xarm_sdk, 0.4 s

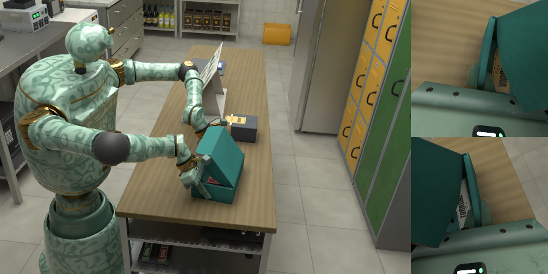R 594 -96 22, 56 0 -83, 0 -100 0, 9. L 595 124 22, 56 0 -83, 0 -100 0, 9. Base. Camera 808 -1067 858, -20 83 -52, 97 25 4
right.set_servo_cartesian([593.9, -96.4, 22.5, 180.0, -34.1, -0.2])
right.set_gripper_position(72)
left.set_servo_cartesian([595.2, 123.9, 21.5, 179.8, -34.4, 0.0])
left.set_gripper_position(72)
base.move(0.0, 0.0, 0.0)

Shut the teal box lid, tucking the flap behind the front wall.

right.set_servo_cartesian([536.7, -96.2, 22.1, 179.9, -34.1, -0.2])
right.set_gripper_position(55)
left.set_servo_cartesian([537.8, 124.2, 21.2, 179.8, -34.4, -0.2])
left.set_gripper_position(56)
base.move(-0.1, -0.1, 0.0)
